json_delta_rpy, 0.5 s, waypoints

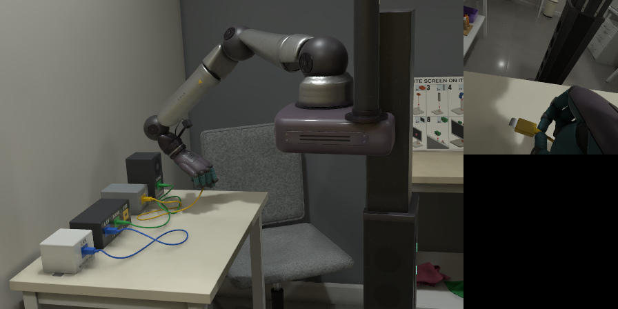R 461 -187 60, -9 -29 -95, -96 29 0, 0, tips 18 39 105, 19 52 107, 7 45 63, -10 43 56, -22 42 51. Base. Camera -227 1430 615, 34 -91 -25, -94 -33 -5

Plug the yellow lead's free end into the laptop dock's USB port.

{"arm": {"position": {"x": 18.1, "y": 82.1, "z": 12.7}, "rotation": {"roll": -0.6, "pitch": 1.2, "yaw": 39.0}, "thumb": {"thumb_x": 4.3, "thumb_y": 24.5, "thumb_z": -18.8}, "index": {"index_x": 6.0, "index_y": -23.3, "index_z": -20.0}, "middle": {"middle_x": 0.0, "middle_y": 0.0, "middle_z": -0.1}, "ring": {"ring_x": -0.1, "ring_y": 0.3, "ring_z": -0.2}, "little": {"little_x": 0.4, "little_y": 0.0, "little_z": 0.0}}, "base": {"forward": 0.1, "left": 0.0, "turn_left": 0.0}}
